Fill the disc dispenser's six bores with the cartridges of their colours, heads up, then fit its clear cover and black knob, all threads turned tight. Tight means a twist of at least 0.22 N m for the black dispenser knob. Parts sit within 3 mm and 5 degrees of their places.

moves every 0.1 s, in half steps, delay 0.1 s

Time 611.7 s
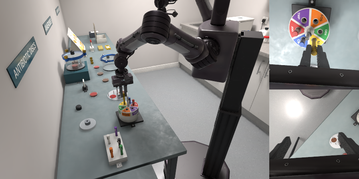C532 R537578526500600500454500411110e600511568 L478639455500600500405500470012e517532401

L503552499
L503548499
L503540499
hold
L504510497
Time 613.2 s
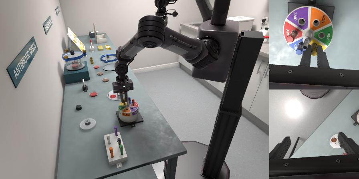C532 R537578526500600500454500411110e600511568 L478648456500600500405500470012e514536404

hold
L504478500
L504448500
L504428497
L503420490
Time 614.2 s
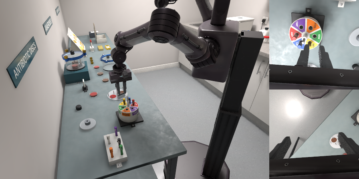C532 R537578526500600500454500411110e600511568 L476628446500600500405500470021e524530394

L487526402
L487538402
L486548407
L488556416
L491560427
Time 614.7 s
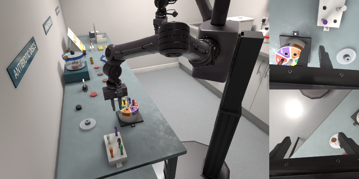C532 R537578526500600500454500411110e600511569 L472636419500600500405501470021e530538381

L494558447
L499556472
L501548489
L504538497
L504524502
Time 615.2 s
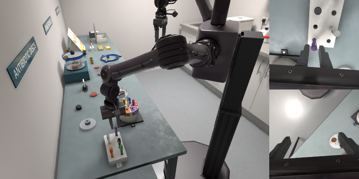C532 R537578526500600500454500411110e600511569 L470651406501600500405501470021e529546378

L504510502
hold
hold
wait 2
L504496500
hold
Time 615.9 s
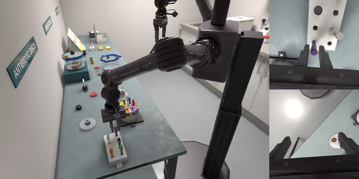C532 R537578526500600500454500411110e600511569 L470656406500600500405500470021e527548378

hold
hold
L504496500500500500479
hold
hold
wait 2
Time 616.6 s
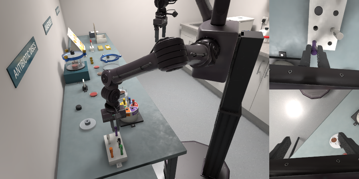C532 R537578526500600500454500411110e600511569 L470656406500600500405500470013e528548378

hold
L503480499e503486504
L503450499
L504426505
L509418509
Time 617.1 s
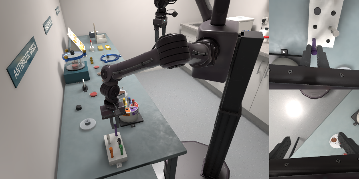C532 R537578526500600500454500411110e600511569 L470651406500600500405500470012e529545378

L521426529
L537446563
L549464587
L554476595
L553486596
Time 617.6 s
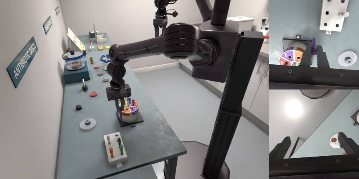C532 R537578526500600500454500411110e600511569 L478634422500600499405500470012e533538378

L553492596
L549494587
L538496568
L525498543
L511498517
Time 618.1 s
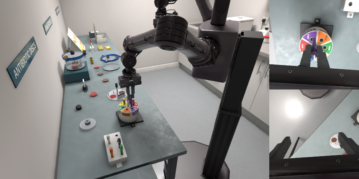C532 R537578526500600500454500411110e600511568 L490632444500600499405500470012e528533386

hold
hold
hold
L502508501
L502518501502500501500
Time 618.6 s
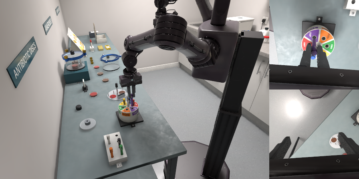C532 R537578526500600500454500411110e600511568 L490632445500600500405500470012e528533387

L502526501
L503530499
L503536499
L504542502
L503552499
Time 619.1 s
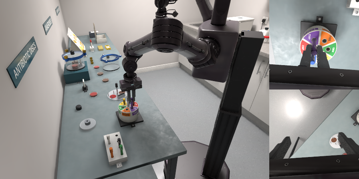C532 R537578526500600500454500411110e600511568 L490639445500600501405500470012e525535388

L503558499
L502552496
L505540496
L504518497
L505506496
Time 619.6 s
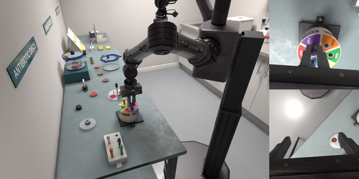C532 R538578526500600500454500411110e599511568 L490648445500600501405500470013e521538390

L504504497
hold
hold
hold
L504504497498500499510
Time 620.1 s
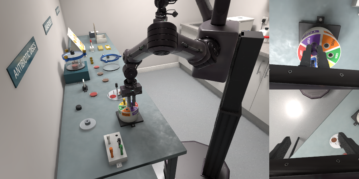C532 R537578526500600500454500411110e600511568 L490648445500600501405500470012e521538390

L504504497498500499509
hold
hold
hold
hold
L504492500
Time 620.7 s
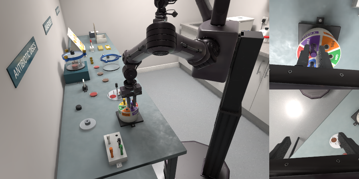C532 R537578526500600500454500411110e600511568 L490649445501600501405501470021e521538390

L504466500
L504440497
L500442482
L496462461e530494473
L490484429
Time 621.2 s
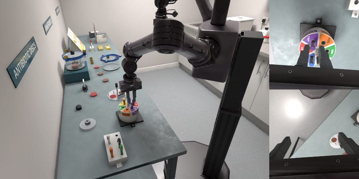C532 R537578526500600500454500411110e600511569 L490639443500600500405500470021e526536386

L486500404
L485508392e545528449
L486510390e544510465
L487510393e539494478
L487508393e532484490
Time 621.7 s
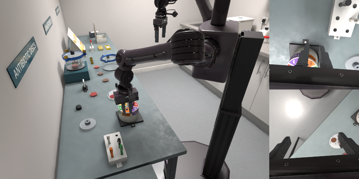C532 R537578525500600500454500411110e600511568 L485639415501600501405501470021e538541373

L487510393e525484495
L487512393e517488498
L484516394e507494499
L486520399
L493536433499500502500
